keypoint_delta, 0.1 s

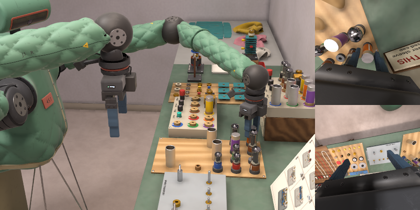R -104 446 879, 0 100 0, 7 0 100, 110. L 318 735 1327, 0 100 0, 69 0 72, 41. Base. Camera 793, -1 42 91, 100 3 0

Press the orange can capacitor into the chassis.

R500500500 L500501500 B500500500
